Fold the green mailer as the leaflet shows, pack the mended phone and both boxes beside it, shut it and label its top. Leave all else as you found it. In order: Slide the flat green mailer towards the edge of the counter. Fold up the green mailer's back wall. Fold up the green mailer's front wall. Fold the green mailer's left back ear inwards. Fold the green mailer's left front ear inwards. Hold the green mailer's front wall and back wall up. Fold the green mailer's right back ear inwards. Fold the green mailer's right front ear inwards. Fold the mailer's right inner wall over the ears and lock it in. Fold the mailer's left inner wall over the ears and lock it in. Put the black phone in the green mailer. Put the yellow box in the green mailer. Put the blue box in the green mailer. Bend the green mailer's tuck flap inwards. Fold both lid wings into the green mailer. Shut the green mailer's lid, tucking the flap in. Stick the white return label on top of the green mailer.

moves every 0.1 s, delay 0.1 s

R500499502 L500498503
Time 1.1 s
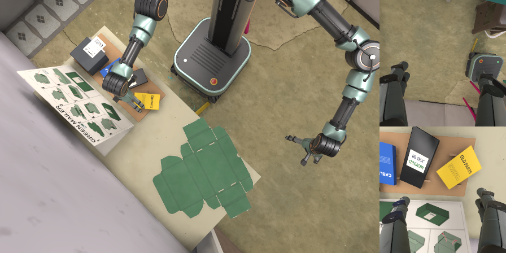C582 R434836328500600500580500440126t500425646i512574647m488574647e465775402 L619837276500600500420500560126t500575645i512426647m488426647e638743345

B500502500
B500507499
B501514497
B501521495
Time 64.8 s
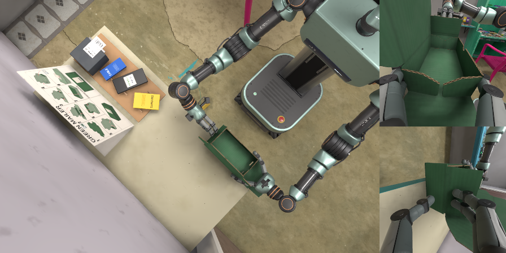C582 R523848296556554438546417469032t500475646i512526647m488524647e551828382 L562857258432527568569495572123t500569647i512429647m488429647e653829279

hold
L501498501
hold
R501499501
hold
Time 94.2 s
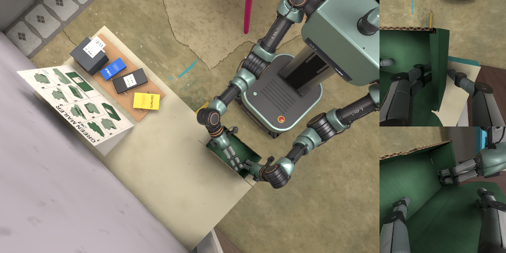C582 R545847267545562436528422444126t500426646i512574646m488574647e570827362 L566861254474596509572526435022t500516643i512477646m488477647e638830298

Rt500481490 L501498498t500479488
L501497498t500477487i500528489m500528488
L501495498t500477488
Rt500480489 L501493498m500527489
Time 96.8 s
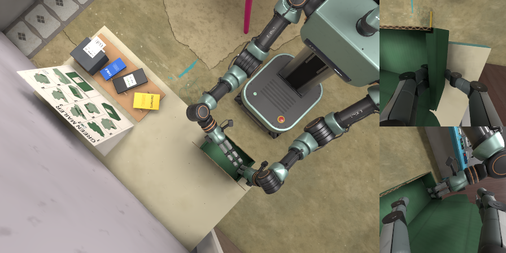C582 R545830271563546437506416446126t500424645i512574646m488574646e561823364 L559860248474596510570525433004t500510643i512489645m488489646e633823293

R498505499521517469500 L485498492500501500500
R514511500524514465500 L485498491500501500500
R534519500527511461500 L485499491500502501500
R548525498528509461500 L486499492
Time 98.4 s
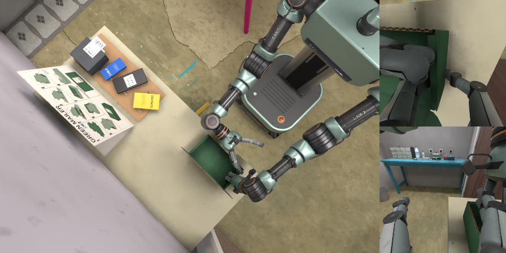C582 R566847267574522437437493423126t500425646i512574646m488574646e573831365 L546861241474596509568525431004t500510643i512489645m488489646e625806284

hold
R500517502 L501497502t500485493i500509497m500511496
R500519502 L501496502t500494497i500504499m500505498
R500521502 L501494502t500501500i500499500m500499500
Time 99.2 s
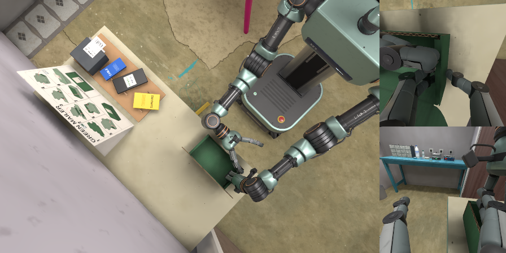C582 R566849267574522436437489423126t500425646i512574646m488576646e572830365 L547855242474596510567525431011t500514644i512487646m488486647e624805284

Rm500496501 L499478497503500502500t500509501i500494500
R499520501m500496501 L500478497504500503500t500508501m500495500
R499518501 L500482498504501503500t500503501i500497501
R500510502 L500490498
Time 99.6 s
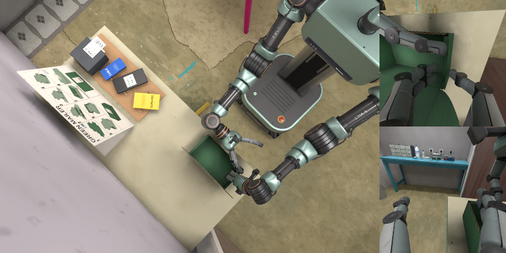C582 R566849267574522436437489423126t500425646i512574646m488575646e572830365 L547847242471595513567530431024t500522645i512481646m488480647e625804283

R500500502m500496502
R500491502
R500484502
R501485502m500497501
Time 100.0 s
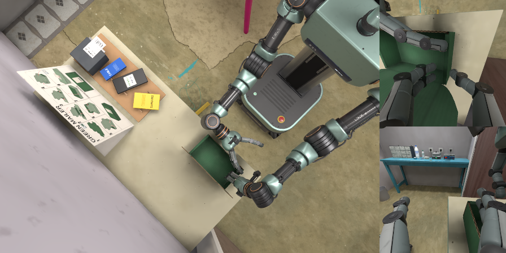C582 R565847267574524438437495423126t500425646i512574646m488574647e573831365 L547845241470594516566532432026t500522645i512479647m488479647e625803282

Rm500499500
Rm500502499
hold
hold
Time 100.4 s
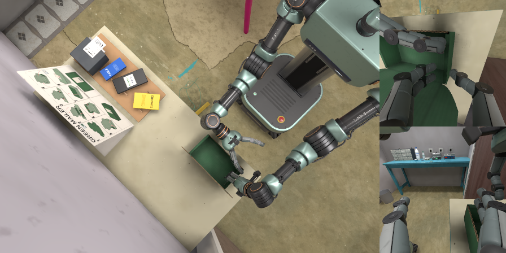C582 R566843267575524438437499423126t500425646i512574646m488571647e573831364 L547845241470594515566532432026t500522645i512479647m488479647e625804282

hold
Rm500501500 L502499501
L503498502
hold
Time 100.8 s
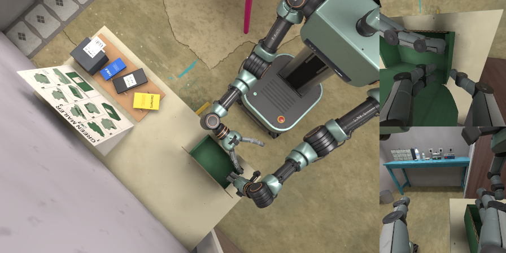C582 R565844267575524439437500423126t500425646i512574646m488574647e573830364 L547845241470594516566532432026t500522645i512479647m488479647e625804282

hold
hold
R501498501 L501498501
R501494501e498492499 L501494501e500493499
R501487501e498485499 L502487501e500486499
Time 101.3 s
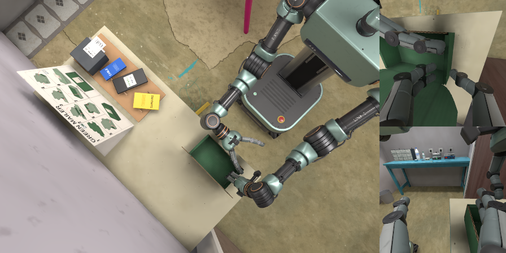C582 R565843267575524439437500423126t500425646i512574646m488574647e573831364 L547845241470594516566532432026t500522645i512479647m488479647e625804282

R501480502e498479499 L502480501e500480499
R501475502e498477499 L502475502e499476499
R501472501e498476498 L501472502e499474499
R501474501e498476498 L500474501e499475499
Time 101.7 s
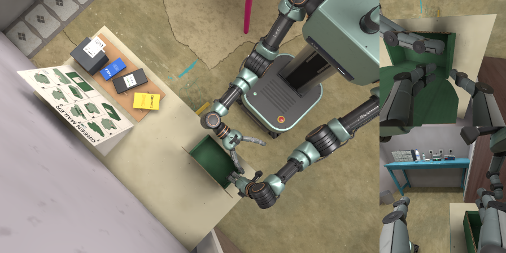C582 R565836267575524439437500423126t500425646i512574646m488574647e573824364 L547837241470594516566532432026t500522645i512479647m488479647e625798282

R501478501e498477499 L501478501e499476499
R501479501e498476499 L501478501e500476499
R501478501e498476499 L501478501e500476499
R501477501e498476499 L501478501e500476499
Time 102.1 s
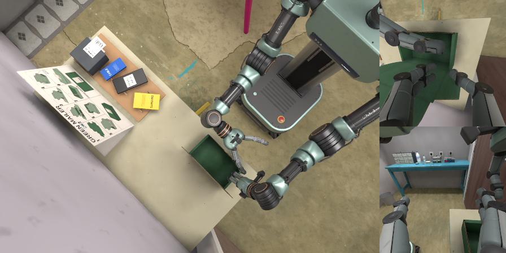C582 R566826267575524439437500423126t500425646i512574646m488574647e573815364 L547827241470594515566532432026t500522645i512479647m488479647e625788282

R501478501e498477499 L501479501e500477499
R501479501e497477499 L501479501e500477499
R501478501e497476499 L501478501e500476499
R501478501e498476499 L501477501e500476499
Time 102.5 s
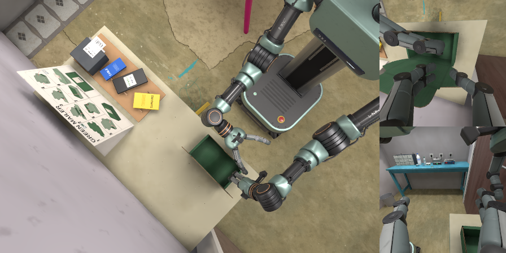C582 R566817267575524439437500423126t500425646i512574646m488574647e573806364 L547819241470594515566532432026t500522645i512479647m488479647e625779282

R501478501e498476499 L501478501e500476499
R501480502e497476499 L501479501e500477499
R501483502e497476499 L502483502e500478499
R501489501e497482499 L502489502e500484499
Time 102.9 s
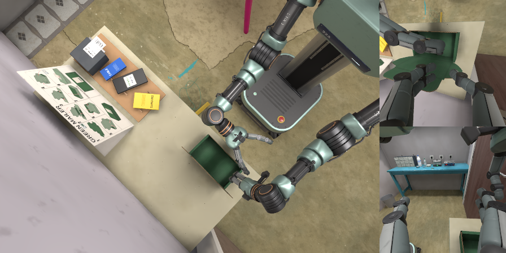C582 R566809267575524439437500423126t500425646i512574646m488574647e573797364 L547810241470594515566532432026t500522645i512479647m488479647e625770282

hold
L501499501
hold
hold
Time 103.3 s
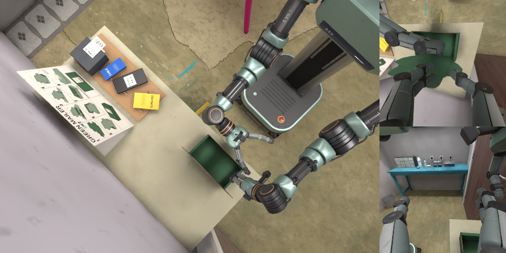C582 R566806267575524439437500423126t500425646i512574646m488574647e573793364 L547807241470594516566532432026t500522645i512479647m488479647e625767282

hold
R494506512503501501500 L506501500502496501500
R486514523506503501500 L511505498505493503500
R479520532508505502500 L516509496508490504500
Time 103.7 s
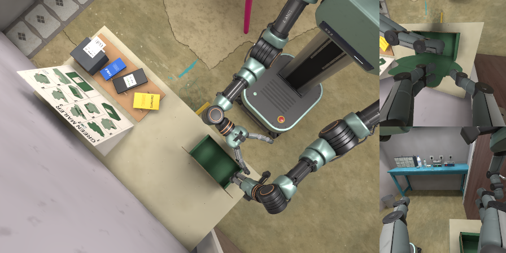C582 R565807268575526439436501423126t500425646i512574646m488574647e573794365 L548808241470594516567533433026t500522645i512479647m488479647e626768282

R476524536509506502500 L518510494509488504500
R473528540511507502500 L520512493510487504500
R470532544513508503500 L522514492512485505500
R467533548514508503500 L524515492513484506500
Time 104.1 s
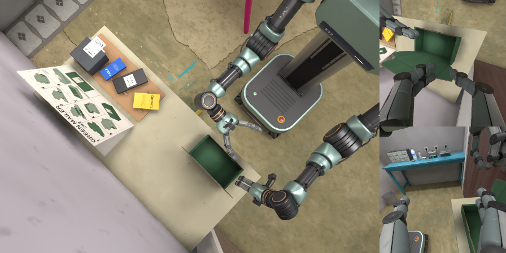C582 R554818282568536437430509429126t500425646i512574646m488574647e570800377 L554812239461590522574544450026t500522645i512479647m488479647e634776280

R465535551515509503500 L525515492513483506500
R463536553515509503500 L526515492514482506500
R462536555516509504500 L527516492514481506500
R462535556516509504500 L527516492514481506500
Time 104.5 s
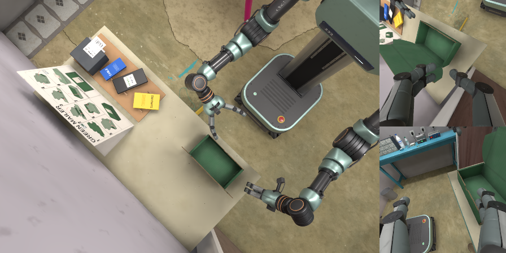C582 R539833303559552438421519442126t500425646i512574646m488574647e565803392 L564819235448581527579558478026t500522645i512479647m488479647e647786278

R463532555516509504500 L525514493514483505500
R463530556516509504500 L525513493514483505500
R464527555515509504500 L525512494514483504500
R466522553515508504500 L524510495513485503500
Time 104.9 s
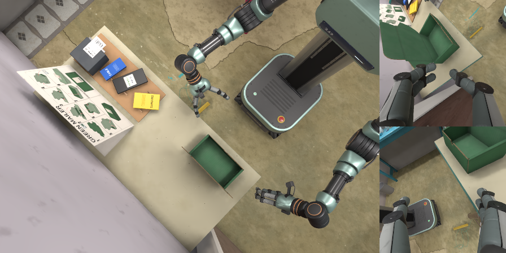C582 R520849329546570446412527460126t500425646i512574646m488574647e557801409 L575826231434570527575565516026t500522645i512479647m488479647e666795278

R468517552514508504500 L522507497512486503500
R470506554514507505500 L522502502513488502500
R473497557515506506500 L523497508515490500500
R474490562516507507500 L524493511517490500500
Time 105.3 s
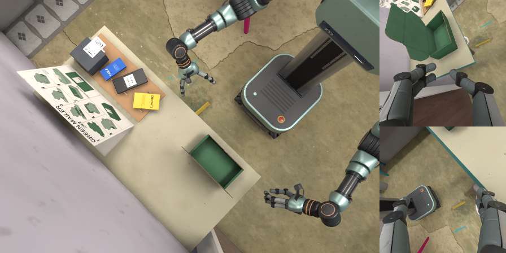C582 R507855351536583457407528476126t500425646i512574646m488574647e553797420 L584828231427563526567562541026t500522645i512479647m488479647e678798279

R474488566517507507500 L526492514519490500500
R475487566517507507500 L527490516520490500500
R475486567518507508500 L528490516521490500500
R475485567518507508500 L528490516522491501500
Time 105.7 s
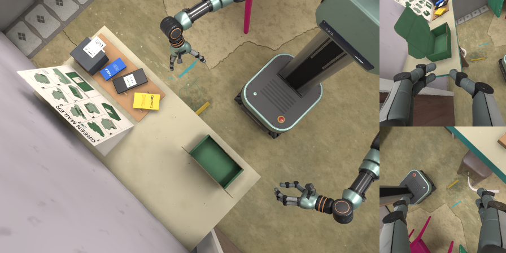C582 R496851376525593473403523490126t500425646i512574646m488574647e550792433 L593825236423556530560549563026t500522645i512479647m488479647e689799280

R476485565517507508500 L527489517522491501500
R477486563516507508500 L526489517521492500500
R479486561516506507500 L526489518521492500500
R482487556515506506500 L524490516519493501500
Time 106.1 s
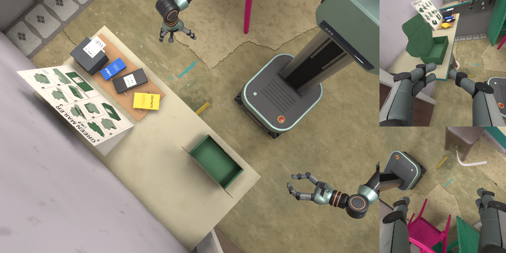C582 R485846404512599495401512504126t500425646i512574646m488574647e547781447 L604821243418546535550526583026t500522645i512479647m488479647e705797282

R483489551514505506500 L522491515517493501500
R485491543511504506500 L518493512514495501500
R489492532508503504500 L514494509510496501500
R494495519505502502500 L508496505506498500500
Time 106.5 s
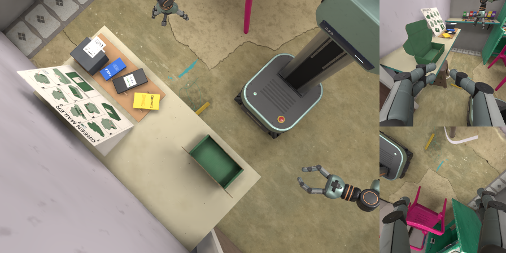C582 R477842425503599513401502513126t500425646i512574646m488574647e545773454 L613817249415536537541505591026t500522645i512479647m488479647e719792283

R498498507
hold
R501499500 L501500500
hold
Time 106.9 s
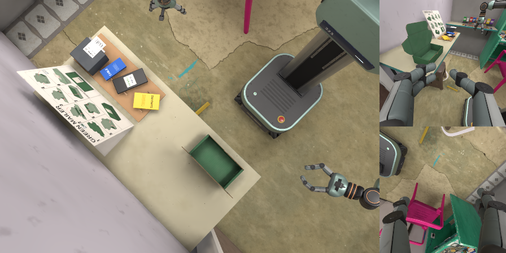C582 R475841430502598518401499515126t500425646i512574646m488574647e545772454 L614816250414534537540500592026t500522645i512479647m488479647e722790283

hold
R502498501 L502499501
R503498501 L503499500
hold
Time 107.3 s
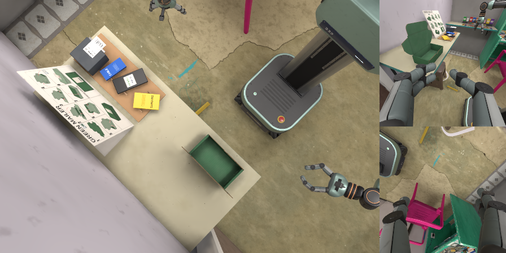C582 R475840430502598518401499515126t500425646i512574646m488574647e545771455 L615816251414534538540500592026t500522645i512479647m488479647e723789283

hold
hold
Rt500499499i500501499m500501499
Rt500492495i500508496m500508496
Rt500482489i500518490m500518490
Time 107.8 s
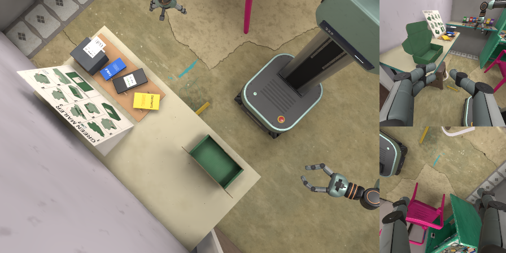C582 R475840430502598518401499515126t500423644i512576645m488576646e545771455 L615816250414534537540500592026t500522645i512479647m488479647e723789283

Rt500477483i500524485m500524485
Rt500481484i500521485m500521485
Ri500513490m500513490
hold
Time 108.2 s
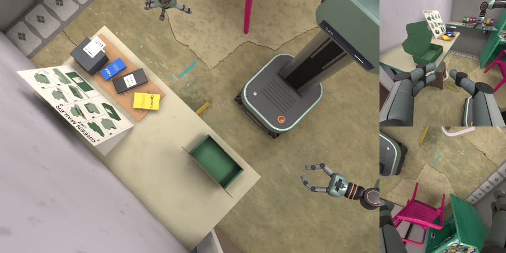C582 R476840430502598518401499515126t500401629i512598631m488598632e545771455 L615816250414534537540500592026t500522645i512479647m488479647e723789283

Rt500498498
hold
B500498502
B500492511
B500483526
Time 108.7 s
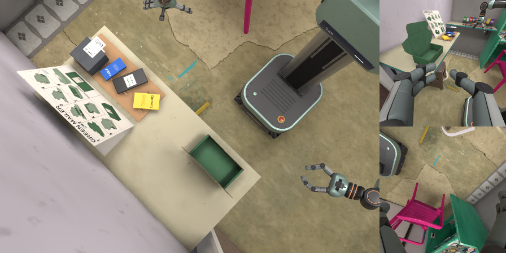C582 R475840430502598518401499514126t500399626i512601630m488602629e545771455 L615816250414534537540500592026t500522645i512479647m488479647e723789283

B500474541
R498501503500500500500 B500465553
B500458563
B500453571
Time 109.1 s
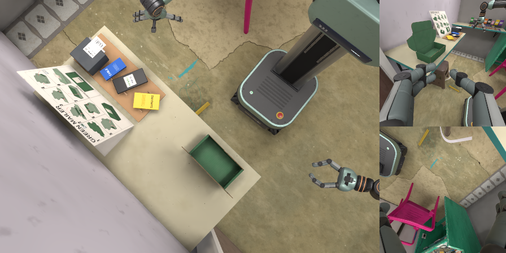C582 R460840412499598518400499499126t500399626i512601630m488602629e524771447 L626816256409534524525500597026t500522645i512479647m488479647e727789305

R500500501 B501452574
B502450577
B502451576
B501455571
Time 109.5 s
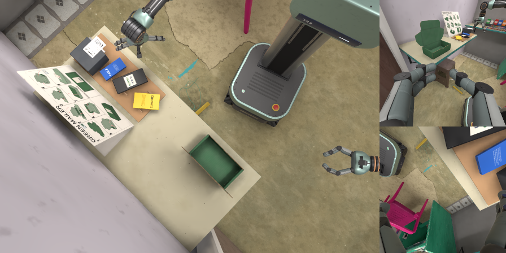C582 R444840386495598517402499480126t500399626i512601630m488602629e504771435 L637816265406534506506500600026t500522645i512479647m488479647e727789328

B501460562
B500465554
B500475539
B500484526
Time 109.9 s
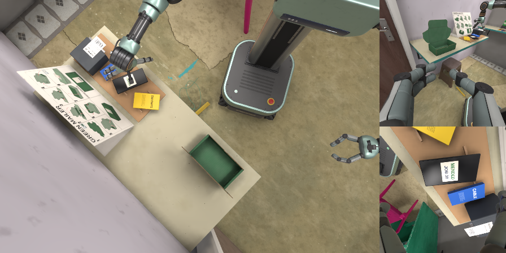C582 R434840361493598517407499463126t500399626i512601630m488602629e484772418 L644816274407535489489500599026t500522645i512479647m488479647e722789355

B500493512
hold
hold
hold
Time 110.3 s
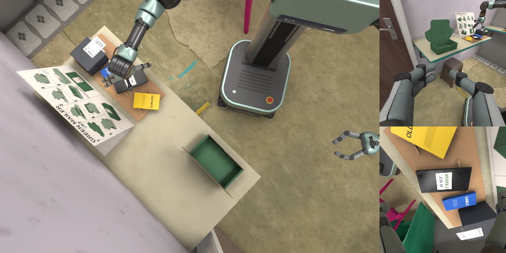C582 R433840355492598516408499460126t500399626i512601630m488602629e479771413 L647816276407534486485500599026t500522645i512479647m488479647e721789361

hold
hold
hold
hold
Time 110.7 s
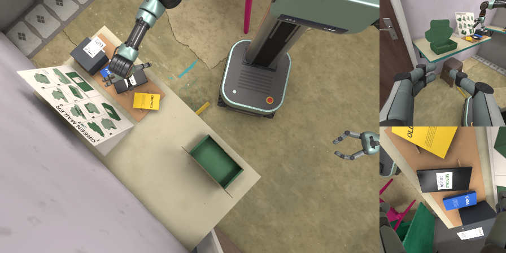C582 R433840356492598516408499460126t500399626i512601630m488602629e479771413 L646816276407535486486500599026t500522645i512479647m488479647e721789361

hold
R500511499t500503503i500496502m500496502
R498525497t500510509i500494503m500488507
R497533495i500494504m500494504
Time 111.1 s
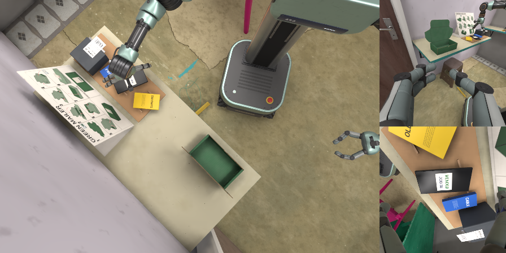C582 R433844355492598516408499460126t500400627i512598631m488599631e480773412 L647816276407534486485500599026t500522645i512479647m488479647e721789361

R497533495500500501500t500504504i500494503m500494503
R499527497i500499501m500499501
R501519500500499501500t500504502i500495503m500495503
R501512502t500502502i500498502m500498502
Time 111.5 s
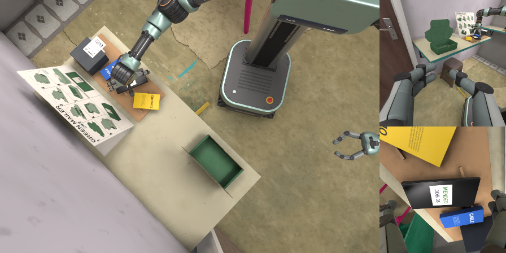C582 R432857353492598517408499460126t500407634i512592635m488592635e486783404 L646816276407535486485500599026t500522645i512479647m488479647e721789361

R501509502t500506504i500496502m500496502
R500505501t500499500i500499500m500499500
hold
Rt500498499
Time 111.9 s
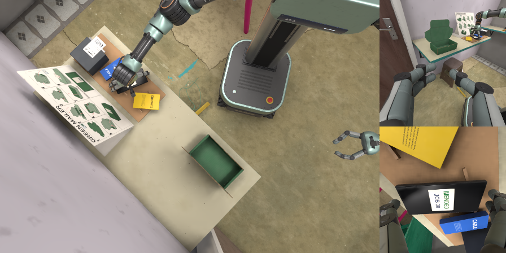C582 R432860353492598516408499460126t500410636i512589637m488589637e487784403 L647816276407534486486500599026t500522645i512479647m488479647e721789361

Ri500501500m500501500
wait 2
R501499500
hold
R500499500
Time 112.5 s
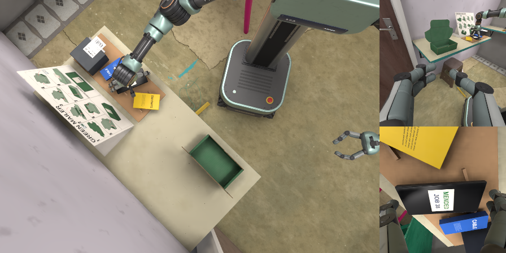C582 R432860353491598516408499460126t500409635i512590636m488590636e487784403 L647816276407534486486500599026t500522645i512479647m488479647e721789361

hold
hold
R501499501
Rt500507505i500494504m500494504
hold
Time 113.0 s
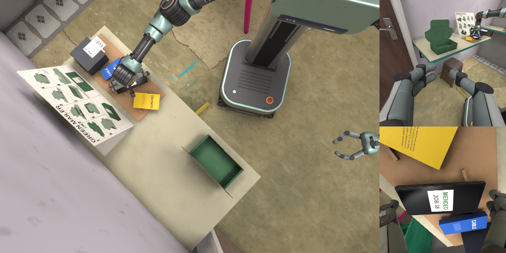C582 R432860353491598516408499460126t500410636i512589637m488589637e487784402 L647816276407534486486500599026t500522645i512479647m488479647e721789361

Rt500507505
Rt500506504i500495503m500495503
Rt500501500i500496503m500496503
Ri500496503m500496503
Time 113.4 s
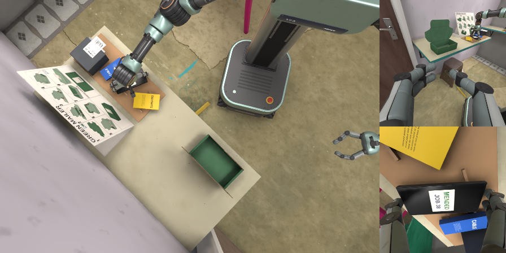C582 R432860353492598516408499460126t500416641i512583641m488583641e487784402 L647816276407534486486500599026t500522645i512479647m488479647e721789361

Ri500501500m500496503
Rm500494503
Rt500502501i500496501m500497501
Rt500509505i500491504m500493503
Rt500516507i500487506m500489504
Rt500517507i500487505m500488504
Rt500517507i500486505m500487505
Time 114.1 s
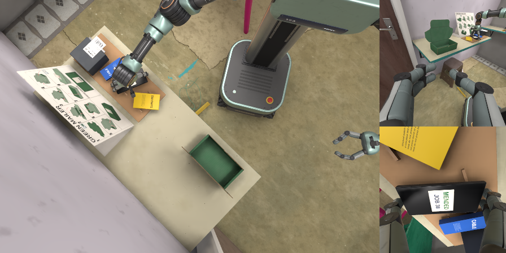C582 R432860353491598516408499460126t500417641i512580643m488580643e487784403 L647816276407534486486500599026t500522645i512479647m488479647e721789361

Rm500487505
hold
Rt500517507
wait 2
R501495501
R501489501
R500483501
R501481500500499500500
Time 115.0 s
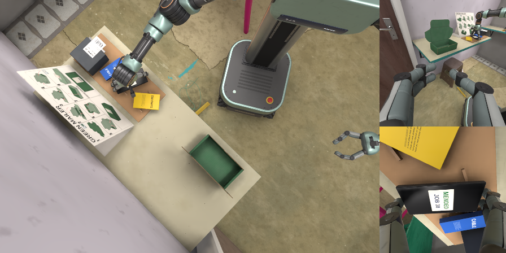C582 R432858353492598516408499460126t500417641i512580643m488579644e486782404 L646816276407534486486500599026t500522645i512479647m488479647e721789361

R511483493500493500500
R521486485500487500500
R530489478500480500500
R537489474500475500500
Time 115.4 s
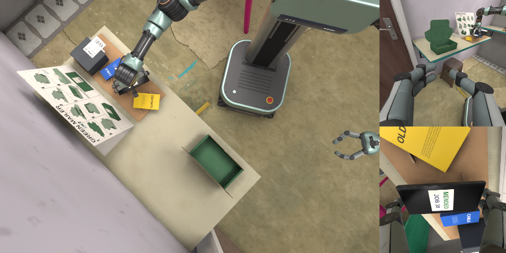C582 R436852350490598515413499451126t500417641i512580643m488579644e486782406 L646816276407535486486500599026t500522645i512479647m488479647e721789361

R542489470500470500500
R546489466500466499500
R549490464500464499500
R551490462499463499500
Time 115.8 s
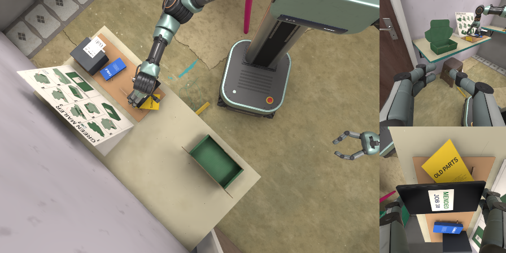C582 R452848337485598510440499420126t500417641i512580643m488579644e491788405 L646816276407534486485500599026t500522645i512479647m488479647e721789361

R553491460499462500500
R553492460500462500500
R553492460500463500500
R552492461500466499500
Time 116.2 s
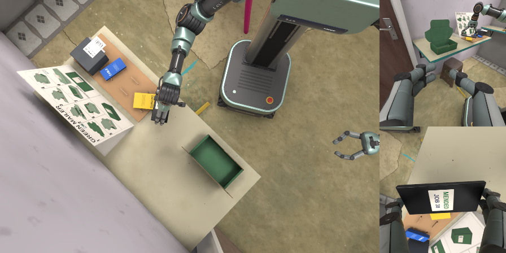C582 R474845321482598500490499401126t500417641i512580643m488579644e504799397 L646816276407534486485500599026t500522645i512479647m488479647e721789361

R550493463500469499500
R547494463500472500500
R542497464500477500500
R537498464499481500500
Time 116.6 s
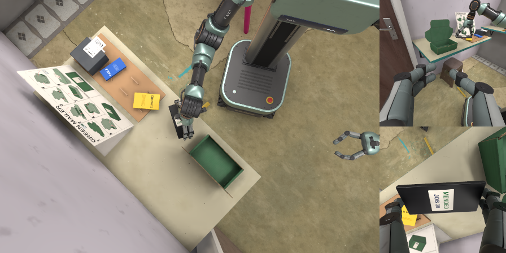C582 R495843304484598493536499407126t500417641i512580643m488579644e522806383 L647816276407534486485500599026t500522645i512479647m488479647e721789361

R534499463499482500500
R532499463500483500500
R532498461500485500500
R532498461499487500500
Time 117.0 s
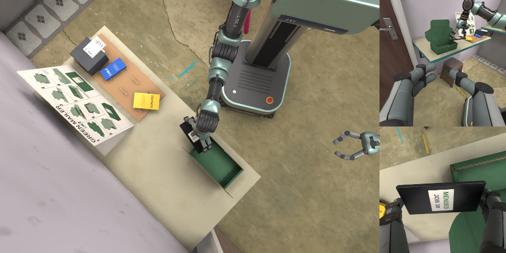C582 R510843288487598489559499419126t500417641i512580643m488579644e536805370 L647816276407534486485500599026t500522645i512479647m488479647e721789361

R533500460499491500500
R533502460499495500500
R530503462499497500500
R524503469
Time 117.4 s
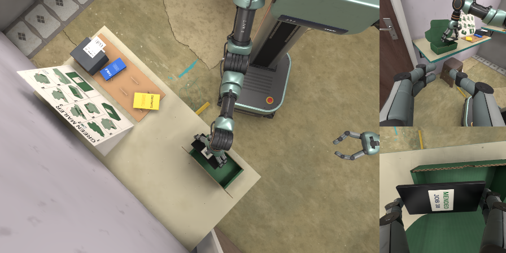C582 R524844271488598487570499428126t500417641i512580643m488579644e546797356 L647816276407534486485500599026t500522645i512479647m488479647e721789361

R514500483
R504498496499500500500
hold
hold
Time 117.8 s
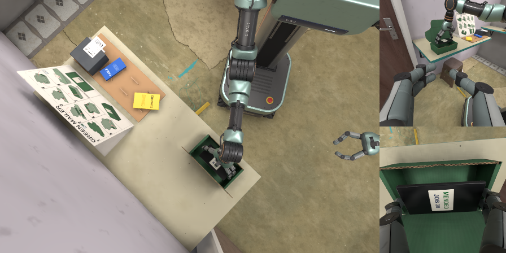C582 R531845262488598486571499429126t500417641i512580643m488579644e549791349 L647816276407534486486500599026t500522645i512479647m488479647e721789361

hold
R500499501
R499502501
R499507501
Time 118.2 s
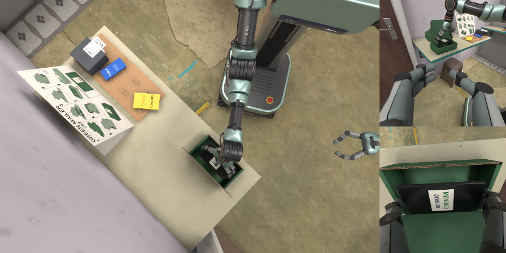C582 R531845262488598486571499429126t500417641i512580643m488579644e549791349 L647816276407534487486500599026t500522645i512479647m488479647e721789361

R498514502
R499521502
R499524502
R499525502
